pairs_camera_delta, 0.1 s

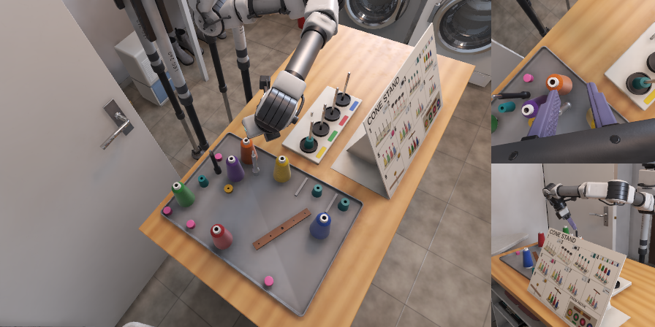R 45 -96 774, -6 3 100, 94 -34 7, 36. Base. Camera 820, -11 -50 -86

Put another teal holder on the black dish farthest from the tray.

position x=-56 y=+19 z=-3 rotation rx=+0.9 ry=-4.9 rz=-6.0 | base forward=+0 left=+0 turn_left=+0.0
